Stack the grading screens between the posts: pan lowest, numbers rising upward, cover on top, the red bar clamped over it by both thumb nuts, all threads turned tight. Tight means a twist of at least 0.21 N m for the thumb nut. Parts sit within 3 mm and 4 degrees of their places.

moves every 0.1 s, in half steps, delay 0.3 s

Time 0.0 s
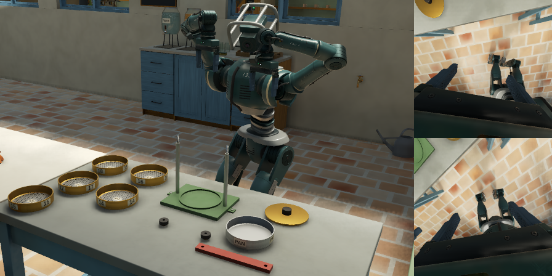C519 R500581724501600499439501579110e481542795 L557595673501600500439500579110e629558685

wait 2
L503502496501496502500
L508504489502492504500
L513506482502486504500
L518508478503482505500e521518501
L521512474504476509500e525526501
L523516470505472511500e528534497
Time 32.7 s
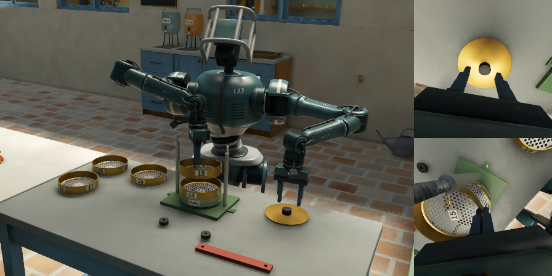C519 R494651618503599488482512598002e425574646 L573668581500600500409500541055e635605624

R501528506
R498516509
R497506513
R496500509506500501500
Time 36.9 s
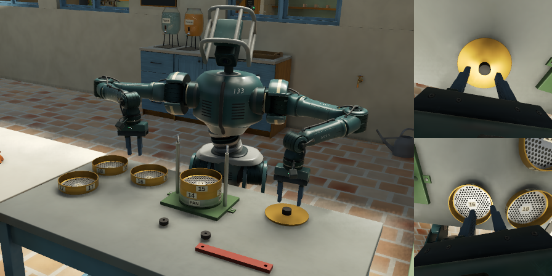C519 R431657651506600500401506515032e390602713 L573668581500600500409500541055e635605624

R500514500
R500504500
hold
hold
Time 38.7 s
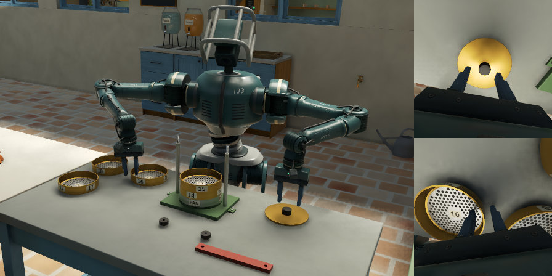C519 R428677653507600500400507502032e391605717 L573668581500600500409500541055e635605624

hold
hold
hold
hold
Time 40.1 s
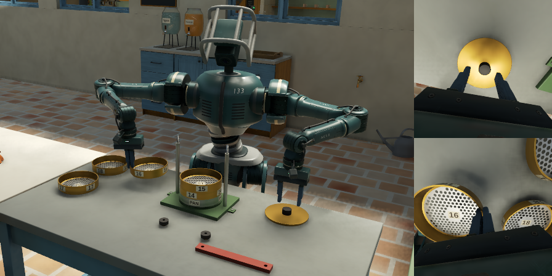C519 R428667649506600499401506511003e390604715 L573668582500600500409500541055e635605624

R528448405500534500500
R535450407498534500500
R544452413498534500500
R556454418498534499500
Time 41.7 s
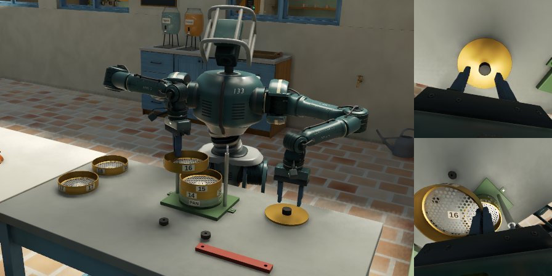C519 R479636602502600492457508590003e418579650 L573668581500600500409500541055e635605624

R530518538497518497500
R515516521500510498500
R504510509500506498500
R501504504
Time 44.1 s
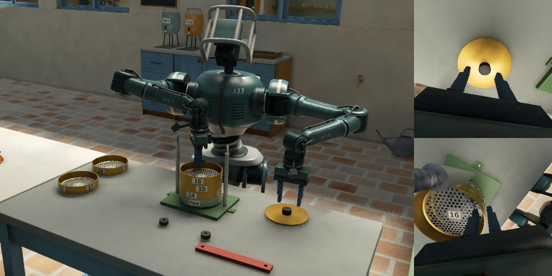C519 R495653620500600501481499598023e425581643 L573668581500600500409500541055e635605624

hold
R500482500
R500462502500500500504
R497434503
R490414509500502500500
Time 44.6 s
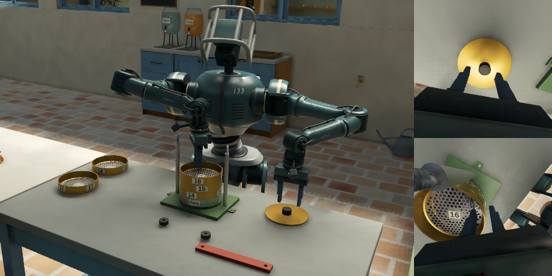C519 R495652620500600500481500598028e425581643 L573668581500600500409500541055e635605624

R474408519500504500500
R452420532500504500500
R429450546500504500500e440484566
R411482555502506501500e423500581
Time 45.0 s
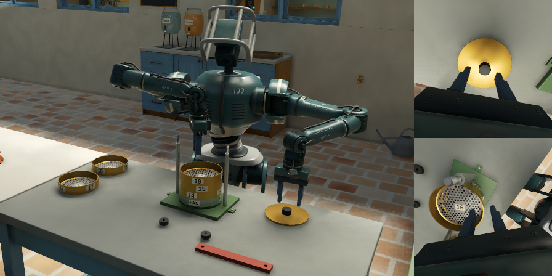C519 R493635622501600500483500599032e422574648 L573668581500600500409500541055e635605624

R400508555502506501500
R397524550500506502500
R395532542
R392534537502504501500
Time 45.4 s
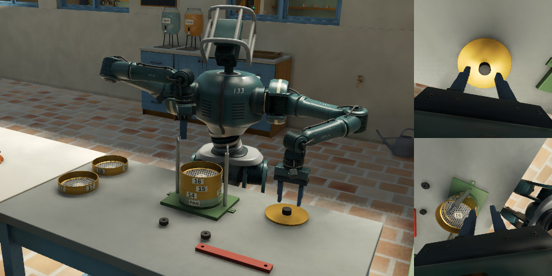C519 R476629632501600500486500599032e408574664 L573668581500600500409500541055e635605624

R390534529502506500500
R389532519
R387532511500504502500
R386532507500506502500
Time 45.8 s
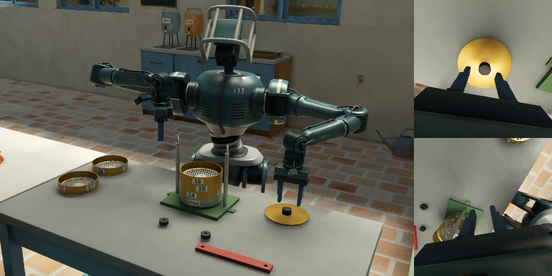C519 R456635640501600500489500599032e396582680 L573668581500600500409500541055e635605624

R386532505500506502500
R386534504500506502500
R386536505
R387538509500504502500
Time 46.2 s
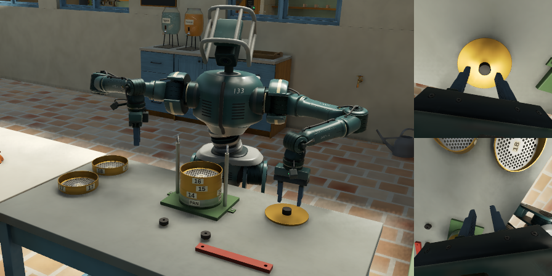C519 R433641642501600500493500600032e390594701 L573668581500600500409500541055e635605624

R388540515500506502500
R391540517500506500500
R391542517500504500500
R394546514500504502500
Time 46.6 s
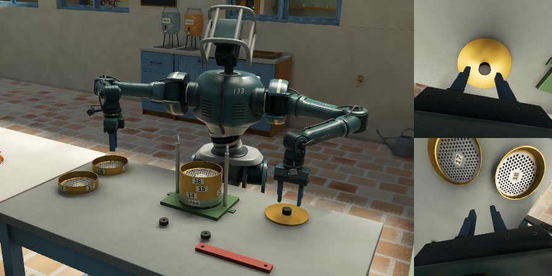C519 R410649644500600500496500600032e390602715 L573668581500600500409500541055e635605624

R414554511500504502500
R435558506500504502500
R464548503
R485532499499502502500
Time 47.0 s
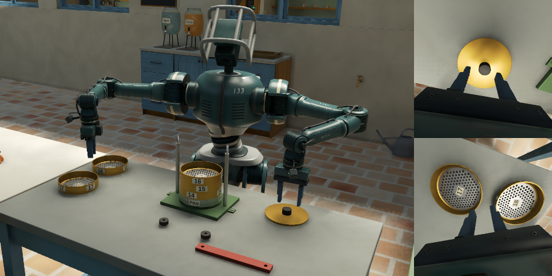C519 R388658648501600500500500600032e392604722 L573668581500600500409500541055e635605624

R498514499
R500504500
hold
hold
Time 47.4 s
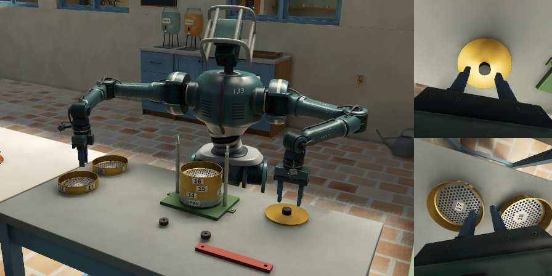C519 R382667649500600500502500600032e392605722 L573668581500600500409500541055e635605624

R500516500
R500534498
R500546498
R500544498
R500536500
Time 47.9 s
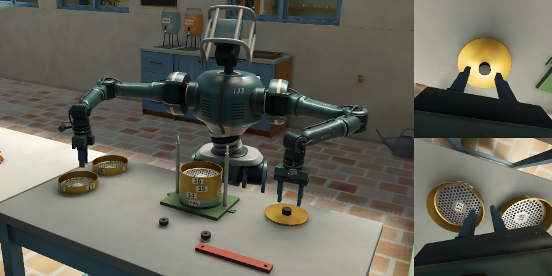C519 R382669649500600500502500600032e392605722 L573668581500600500409500541055e635605624

R500524500500500500500
R500512500
hold
hold
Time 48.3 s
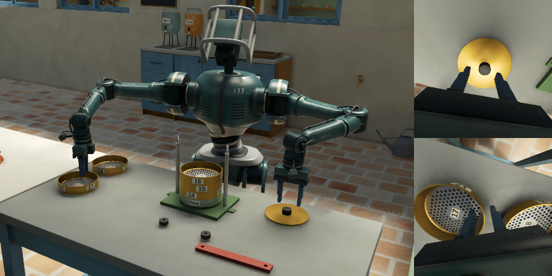C519 R381677648500600500502500600032e391605721 L573668581500600500409500541055e635605624

R500500500500500500468
hold
hold
hold
hold
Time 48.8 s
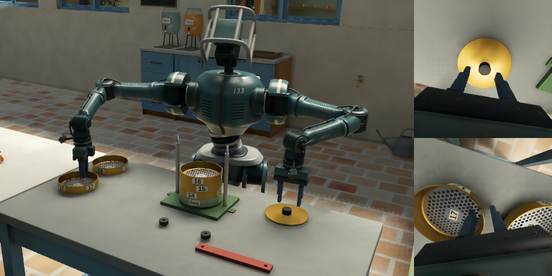C519 R381678648500600500502500600031e391605720 L573668581500600500409500541055e635605624

hold
hold
hold
R500482500
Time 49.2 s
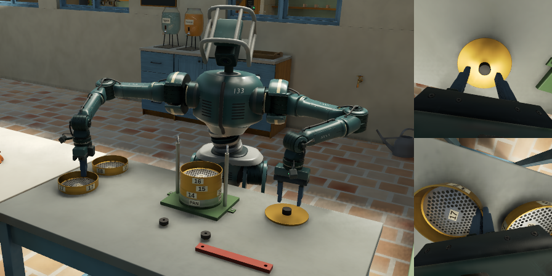C519 R381678649500600500502500600003e391605720 L573668581500600500409500541055e635605624

R504462499
R522440488498498500500
R544428477500496500500
R567426463500496500500
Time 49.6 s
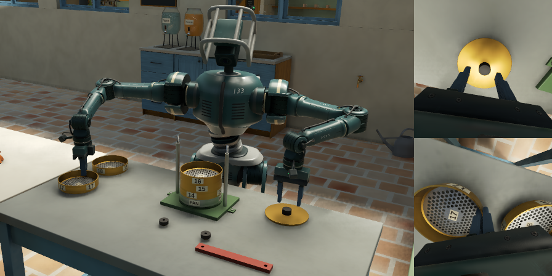C519 R381676649500600500502500600003e391605721 L573668581500600500409500541055e635605624

R582436457498496499500
R590446455498494499500
R592452455498494499500
R596456454498494500500
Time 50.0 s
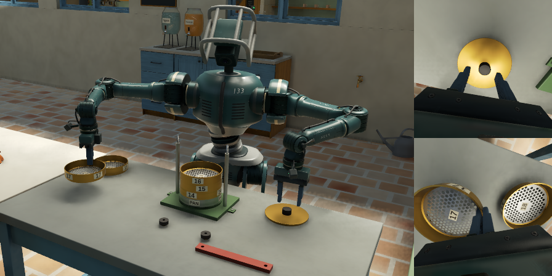C519 R392662643500600501500499600003e391604718 L573668581500600500409500541055e635605624

R598462453498496500500e500474432
R600466453496496499500e504472425
R602468452496496499500e509472420
R601472450498494499500e515474412
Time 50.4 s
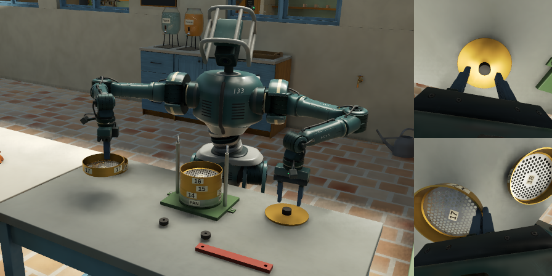C519 R411652633500600500495500600003e390601707 L573668581500600500409500541055e635605624

R598470447496494499500e523470410
R595468444496494499500
R595466442496496499500
R595468444495496497500
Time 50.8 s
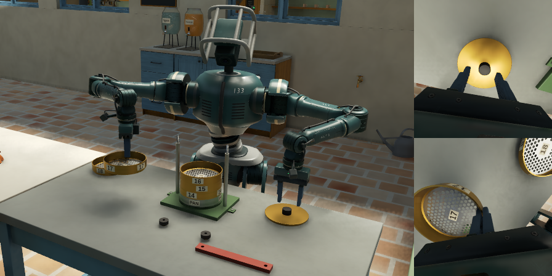C519 R432646623500600498492502600003e391595689 L573668581500600500409500541055e635605624

R596468447493494498500
R600466453e555468423
R601466459496496499500e564466425
R604468470494494499500e562470435
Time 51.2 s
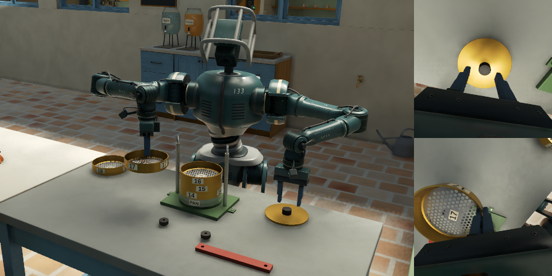C519 R452640611501600496489504599003e399589670 L573668581500600500409500541055e635605624

R606472488494494499500e561474446
R602478520494496499500
R592488547493496498500
R571500563493494498500
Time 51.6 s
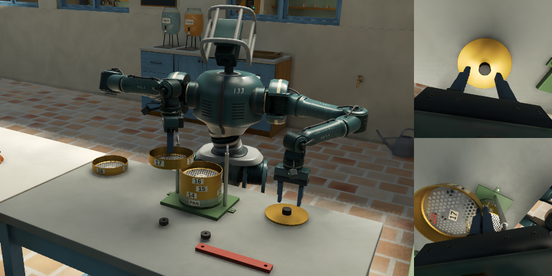C519 R473633603501600493485507599003e412583654 L573668581500600500409500541055e635605624

R550512562496496499500
R529516544496498499500
R514516525
R505510511
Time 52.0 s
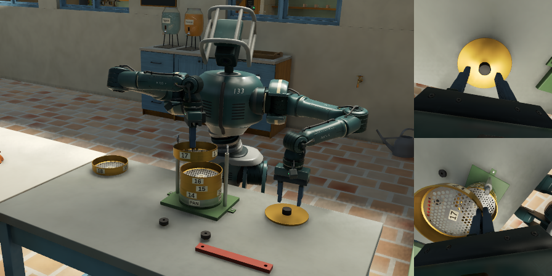C519 R491632613502599489482511598003e421579647 L573668581500600500409500541055e635605624

R501504504
R500500500
hold
R500500500
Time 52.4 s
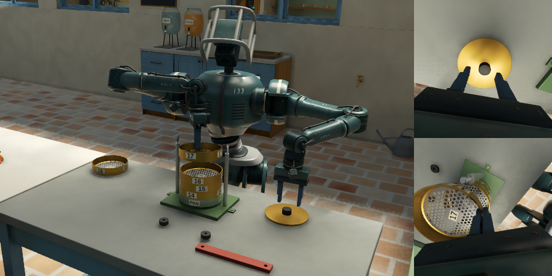C519 R494635618502599488482512598003e422579646 L573668581500600500409500541055e635605624

R502512501
R503526503
R505536503
R505540503
R503538505500500498500e499512496
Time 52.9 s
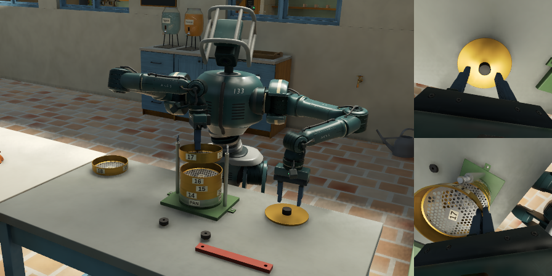C519 R494637618502599489482512598003e422580646 L573668581500600500409500541055e635605624

R501528504
R498516507
R497506513
R499500511504500501500
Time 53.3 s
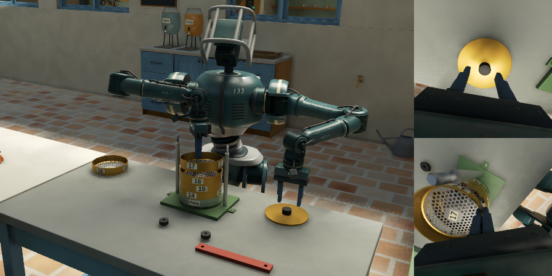C519 R495645619503599489482511598003e422583645 L573668581500600500409500541055e635605624

R501498504511500503500
R502500500516500504500
R501500498515500502500
R501498496
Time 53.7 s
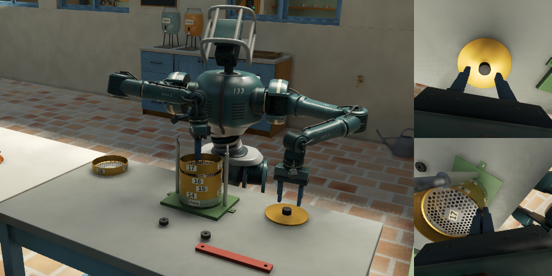C519 R495646621502600491482509598003e421584645 L573668582500600500409500541055e635605624

R501500494504500501526
hold
hold
hold
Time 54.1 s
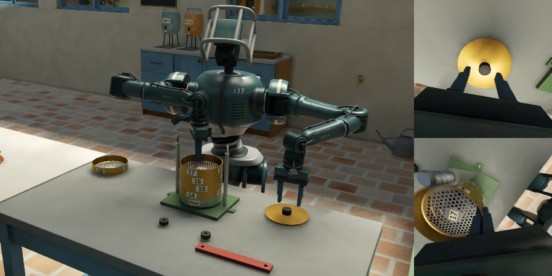C519 R495646620501600500481500598003e424585643 L573668581500600500409500541055e635605624

hold
hold
hold
hold
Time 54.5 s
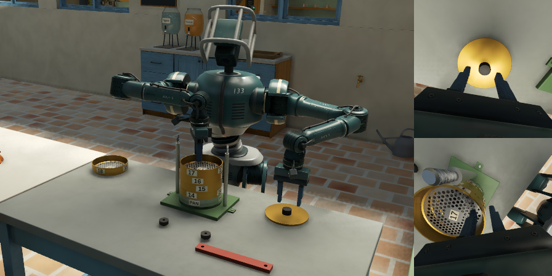C519 R495646620500600501481499598029e424585642 L573668581500600500409500541055e635605624

hold
hold
R500500502
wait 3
R498484500
R498466500
R495448503498498500500
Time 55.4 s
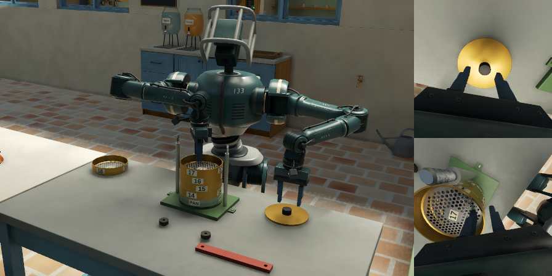C519 R495646620500600501481499598029e424585642 L573668581500600500409500541055e635605624

R486438512500498500504
R461442526500496500500
R434456543500494500500
R415474550500492500500e426496574
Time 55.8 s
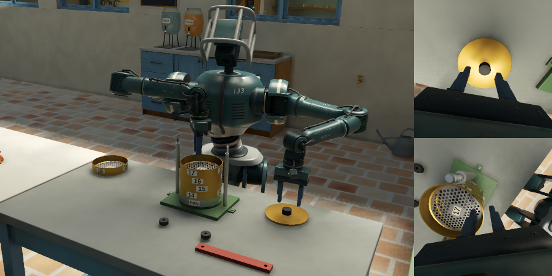C519 R494637621500600500481500598031e423581645 L573668581500600500409500541055e635605624

R408488552500492500500
R403500549500494502500
R399510543502494501500
R398520538502492501500
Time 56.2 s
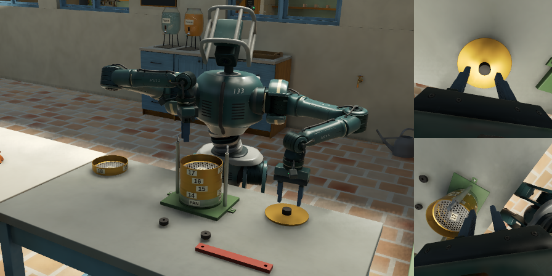C519 R480630629501600500476500597033e413579654 L573668582500600500409500541055e635605624

R398526536500492500500
R399530535500494500500
R399532535500494502500
R402534539502492501500
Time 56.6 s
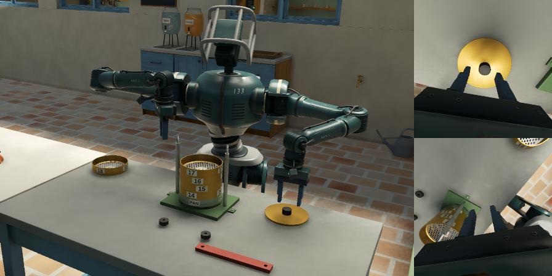C519 R460633638501600500471500596033e398586674 L573668581500600500409500541055e635605624

R406534544502492501500
R410534551500494502500
R413534558500494502500
R417534564500492500500
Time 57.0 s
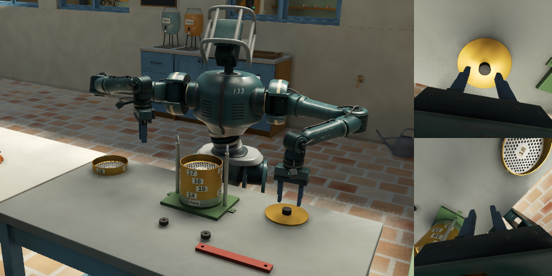C519 R439639646501600500466500594033e390596698 L573668581500600500409500541055e635605624

R422532567500492500500
R425532572500494502500e541534609
R426530576500494502500e550534601
R428530577500492500500e556530595
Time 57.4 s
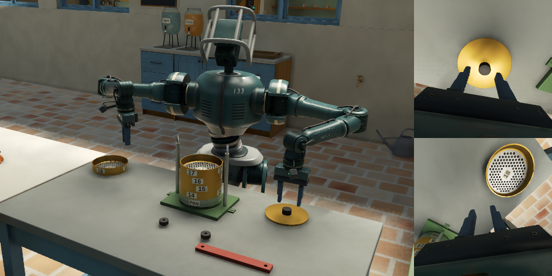C519 R421647659501600500462501592033e392604724 L573668581500600500409500541055e635605624

R431530579500492500500e560522586
R435534580500492502500e562520577
R439540577500494502500e559514566
R451548561500494502500e546506546
